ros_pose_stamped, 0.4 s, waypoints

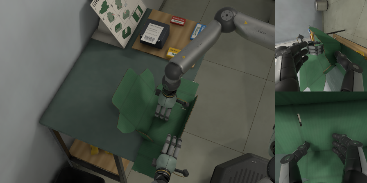R 563 -35 820, 7 5 -100, 0 100 5, 62, tips 0 -40 144, 23 38 146, 0 39 146, -23 39 147. L 470 148 883, 14 -92 -37, 15 39 -91, 75, tips 0 47 145, 23 -45 147, 0 -46 147, -23 -45 147. Base. Camera 284 731 2371, 24 -45 -86, -92 -40 -5
right_pose: {position: {x: 0.5630, y: -0.0352, z: 0.8200}, orientation: {x: 0.002, y: 0.999, z: 0.026, w: 0.033}}
right_gripper: {position: 0.0619}
right_thumb: {thumb_x: 0.0000, thumb_y: -0.0405, thumb_z: 0.1442}
right_index: {index_x: 0.0230, index_y: 0.0382, index_z: 0.1465}
right_middle: {middle_x: 0.0000, middle_y: 0.0391, middle_z: 0.1464}
right_ring: {ring_x: -0.0230, ring_y: 0.0386, ring_z: 0.1466}
left_pose: {position: {x: 0.4705, y: 0.1478, z: 0.8829}, orientation: {x: 0.022, y: 0.828, z: -0.551, w: 0.102}}
left_gripper: {position: 0.0753}
left_thumb: {thumb_x: 0.0000, thumb_y: 0.0474, thumb_z: 0.1451}
left_index: {index_x: 0.0230, index_y: -0.0453, index_z: 0.1465}
left_middle: {middle_x: 0.0000, middle_y: -0.0456, middle_z: 0.1468}
left_ring: {ring_x: -0.0230, ring_y: -0.0450, ring_z: 0.1468}
base: {forward: 0.0000, left: 0.0000, turn_left: 0.000}

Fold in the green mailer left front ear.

right_pose: {position: {x: 0.5622, y: -0.0368, z: 0.8055}, orientation: {x: 0.003, y: 0.999, z: 0.007, w: 0.042}}
right_gripper: {position: 0.0624}
right_thumb: {thumb_x: 0.0000, thumb_y: -0.0405, thumb_z: 0.1453}
right_index: {index_x: 0.0230, index_y: 0.0486, index_z: 0.1490}
right_middle: {middle_x: 0.0000, middle_y: 0.0389, middle_z: 0.1467}
right_ring: {ring_x: -0.0230, ring_y: 0.0389, ring_z: 0.1467}
left_pose: {position: {x: 0.4799, y: 0.0916, z: 0.8731}, orientation: {x: 0.065, y: 0.820, z: -0.567, w: 0.053}}
left_gripper: {position: 0.0754}
left_thumb: {thumb_x: 0.0000, thumb_y: 0.0474, thumb_z: 0.1452}
left_index: {index_x: 0.0230, index_y: -0.0459, index_z: 0.1467}
left_middle: {middle_x: 0.0000, middle_y: -0.0459, middle_z: 0.1468}
left_ring: {ring_x: -0.0230, ring_y: -0.0453, ring_z: 0.1468}
base: {forward: 0.0000, left: 0.0001, turn_left: 0.000}
